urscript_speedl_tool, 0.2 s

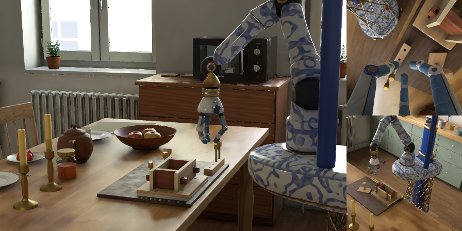R 124 450 1921, -2 100 -7, -94 0 33, 26, tips 0 -21 146, 18 11 147, -18 11 147. Base. Camera 586, 0 19 98, 100 1 0

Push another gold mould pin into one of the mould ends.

speedl(in_tool([-0.216, -0.018, -0.001, 0.01, -0.25, 0.05]), a=5)
rq_move(208)
set_thumb([0.000, 0.000, 0.000])
set_index([0.000, 0.000, 0.000])
set_middle([0.000, 0.000, 0.000])
set_base([0.000, 0.000, 0.00])
